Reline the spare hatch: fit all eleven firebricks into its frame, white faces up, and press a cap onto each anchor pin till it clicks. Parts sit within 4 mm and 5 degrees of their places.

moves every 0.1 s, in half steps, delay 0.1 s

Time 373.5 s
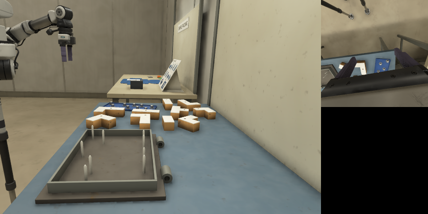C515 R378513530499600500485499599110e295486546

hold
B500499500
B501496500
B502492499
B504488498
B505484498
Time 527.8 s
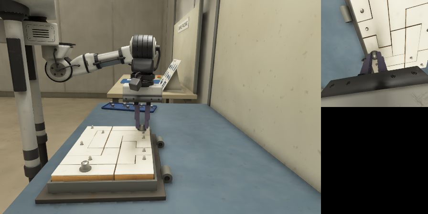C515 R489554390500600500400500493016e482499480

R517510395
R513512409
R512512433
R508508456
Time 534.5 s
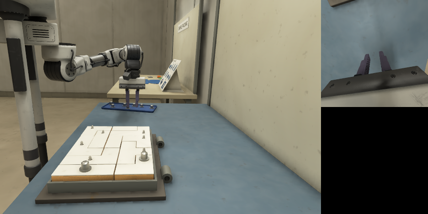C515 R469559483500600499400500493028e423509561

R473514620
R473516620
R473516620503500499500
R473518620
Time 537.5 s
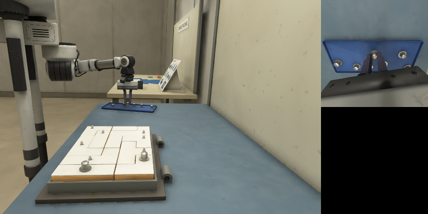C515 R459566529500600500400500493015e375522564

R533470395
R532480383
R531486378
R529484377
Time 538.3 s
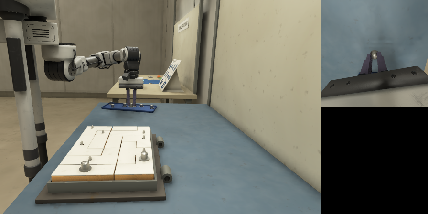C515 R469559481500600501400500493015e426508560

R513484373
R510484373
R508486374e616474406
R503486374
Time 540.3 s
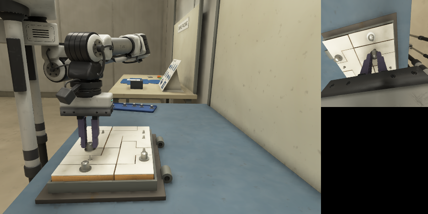C515 R458556365500600500400500493015e478495453

hold
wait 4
R500502500
R499504502
R499508502
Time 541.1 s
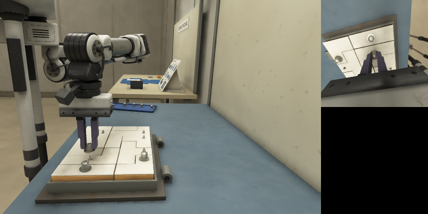C515 R458556365500600500400500493015e478495453

R501508503
R499508502
R499508502
R499508502
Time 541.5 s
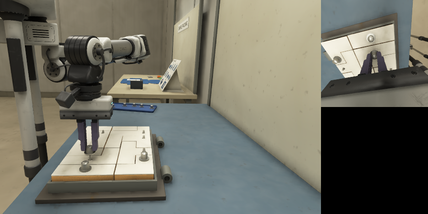C515 R458558365500600500400500493015e478496453

R502508501
R500510500
R500510500
R500510500
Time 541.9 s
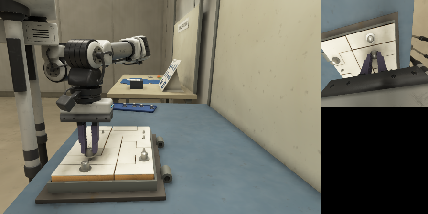C515 R458560365500600500400500493015e479497453

R500510500
R500510500
R500510500
R500510500
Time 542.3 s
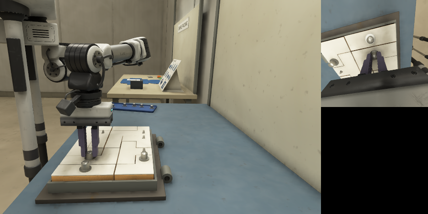C515 R458562365500600500400500493015e479497453

R500514500
hold
R499508502
R499504502
R499500502
R499498502
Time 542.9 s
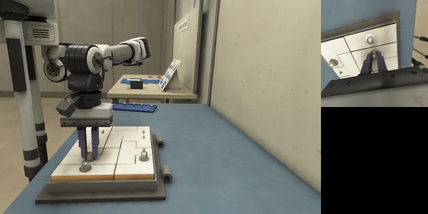C515 R458562365500600499400500493015e479497453

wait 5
R499498502502500501513
hold
hold
hold
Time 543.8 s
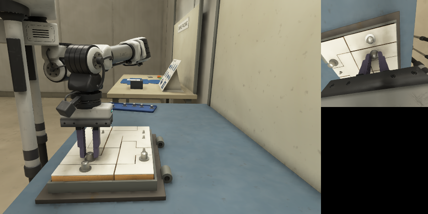C515 R458562365500600500400500493028e479497453

hold
hold
R501488503
R502466508500498500500
R508460536500492500500
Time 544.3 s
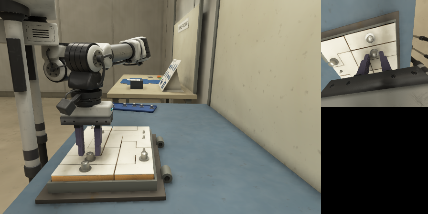C515 R458559366500600500400500492028e479496454

R516472579500484500500e512486582
R521488612500478500500
R523494624500476500500
R524496627500474500500
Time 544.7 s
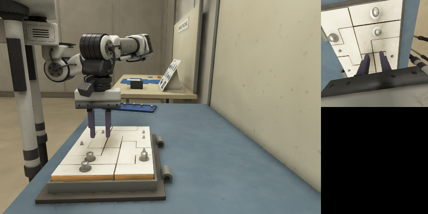C515 R462555387500600500402500478028e481493475

R524496627500474500500
R524500627501474503500
R524500627501474503500
R523502629502474501500
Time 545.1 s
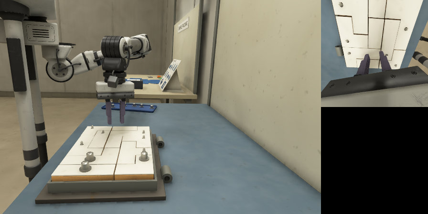C515 R467555413500600499408500460028e476491504

R523502629502474501500
R524504627502476501500
R524504627500476500500
R524506627500474500500e415520609
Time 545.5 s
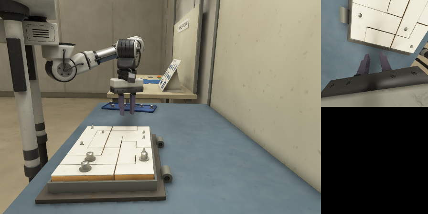C515 R472555440500600499417500444028e461493530

R524508627502474501500e410520597
R525510625503474499500e406520588
R522510626503474499500
R522510626500476500500
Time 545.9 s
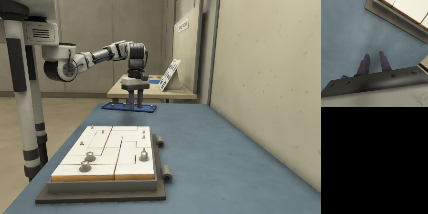C515 R477557467500600500429500429028e441497550

R525512625500476500500
R525514625502474501500
R524514627502474501500
R522516626502476501500
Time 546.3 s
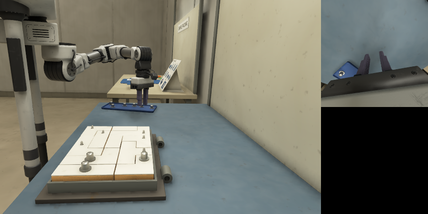C515 R483560494500600499444499417028e421501560

R522516626501476498500
R523518624501474498500
R523520624502474501500
R522520617502476501500
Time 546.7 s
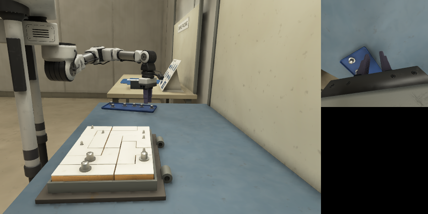C515 R488564523499600499462499408028e409505564

R518518604503480499500
R514514583501484498500
R511510559501488498500
R508506536502492501500
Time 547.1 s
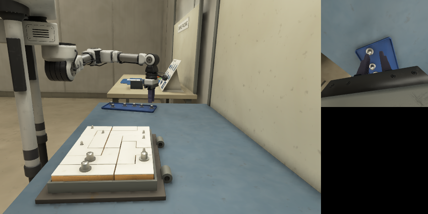C515 R491566538500600499471499404028e404507565

hold
R501500503
hold
hold
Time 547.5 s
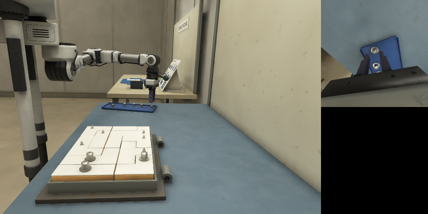C515 R491567540500600500473500404028e405507565

hold
R501514498e499514502
R499530497
R499534497
R501528498500500500471
